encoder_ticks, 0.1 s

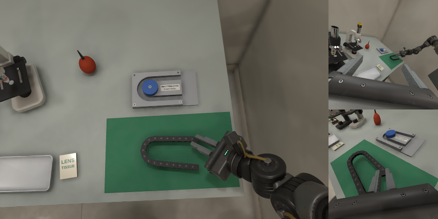R joints 44 109 -116 114 30 14 -112, 292 -574 43, 77 27 -58, 32 -95 0, 14. L joints 56 37 -38 112 -53 15 -95, 513 55 285, 8 -98 -19, -97 -12 21, 110. Torso joints 689. Camera 219 -444 733, 28 -15 -95, -58 -81 -4
2554,3286,730,3341,2393,2209,778,14,2684,2473,1620,3327,1449,2213,964,110,689

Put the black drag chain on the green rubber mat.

2557,3255,693,3319,2428,2205,773,0,2683,2475,1621,3329,1450,2213,965,110,689
